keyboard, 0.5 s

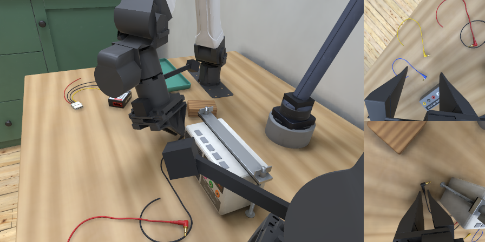R 11 352 477, 29 95 -14, 82 -32 -48, 15. L 42 266 104, -35 93 -10, 51 28 82, 75. Camera 1175, 3 57 82, 100 -5 0

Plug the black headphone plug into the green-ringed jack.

R> a1 f6 s2
